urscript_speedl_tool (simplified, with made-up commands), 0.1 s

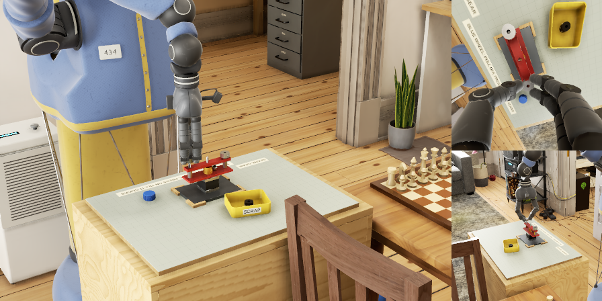R -102 763 1695, 0 100 -1, 16 -1 -99, 11, tips 0 -18 176, 15 14 178, -15 16 178. Camera 894, -1 41 91, 100 1 0

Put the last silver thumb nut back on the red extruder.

speedl(in_tool([-0.001, 0.002, 0.020, 0.00, 0.00, 0.00]), a=5)
rq_move(255)
set_thumb([0.000, 0.000, 0.000])
set_index([0.000, 0.000, 0.000])
set_middle([0.000, 0.000, 0.000])
